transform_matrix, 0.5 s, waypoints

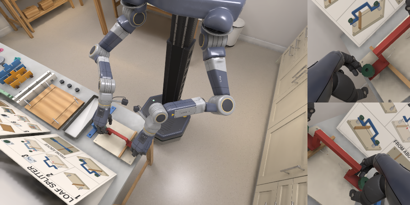R 577 -91 68, 0 0 -100, 99 14 0, 34, tips 15 23 125, 24 71 126, 7 72 125, -10 40 66, -21 39 59. L 583 117 68, 0 0 -100, -99 17 0, 34, tips 15 -22 124, 24 -71 125, 6 -71 125, -10 -40 66, -21 -39 59. Base. Camera 763 292 847, -48 -27 -84, -50 87 1
right matrix: -0.140 0.990 0.000 0.577 0.990 0.140 0.003 -0.091 0.003 0.000 -1.000 0.068; gripper: 0.034; thumb: 0.015 0.023 0.125; index: 0.024 0.071 0.126; middle: 0.007 0.072 0.125; ring: -0.010 0.040 0.066; little: -0.021 0.039 0.059
left matrix: -0.170 -0.985 -0.003 0.583 -0.985 0.170 0.001 0.117 0.000 0.003 -1.000 0.068; gripper: 0.034; thumb: 0.015 -0.022 0.124; index: 0.024 -0.071 0.125; middle: 0.006 -0.071 0.125; ring: -0.010 -0.040 0.066; little: -0.021 -0.039 0.059
base: 0.000 0.000 0.000

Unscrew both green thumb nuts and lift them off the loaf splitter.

right matrix: -0.137 0.991 0.000 0.600 0.991 0.137 0.002 -0.107 0.002 0.000 -1.000 0.069; gripper: 0.032; index: 0.024 0.071 0.125; middle: 0.006 0.069 0.125; ring: -0.010 0.040 0.065
left matrix: -0.170 -0.986 -0.003 0.600 -0.986 0.170 0.000 0.088 0.000 0.003 -1.000 0.069; thumb: 0.016 -0.023 0.124; middle: 0.007 -0.071 0.125; ring: -0.010 -0.040 0.065
